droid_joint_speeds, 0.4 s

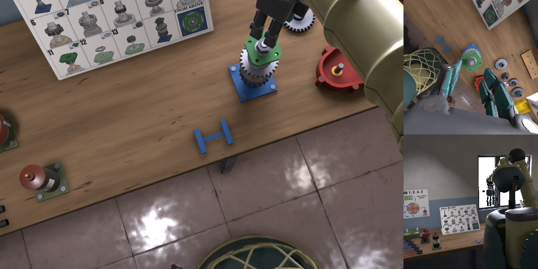R joints 166 -9 0 103 10 -64 140, 675 -151 1077, -1 1 -100, 62 -79 -1, 50. Torso joints 457. Base. Camera 377 84 1822, 19 -6 -98, -32 -95 0

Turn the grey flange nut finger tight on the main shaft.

[0.03, 0.00, -0.01, -0.06, -0.01, -0.09, 0.01, 0.55, 0.000, 0.000, 0.000, 0.000]
